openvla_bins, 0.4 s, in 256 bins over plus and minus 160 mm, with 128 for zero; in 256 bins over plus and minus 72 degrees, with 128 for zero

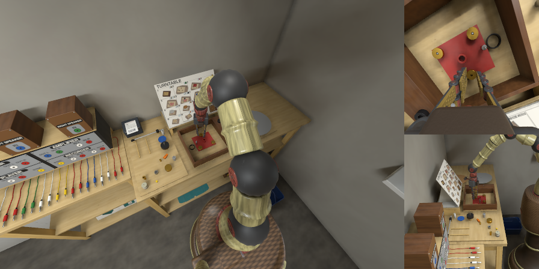R -8 -8 1038, 0 60 80, -100 2 -2, 25. Base. Camera 899, 0 -59 -80

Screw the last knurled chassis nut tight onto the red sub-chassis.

128 129 130 128 128 128 32 128 128 128
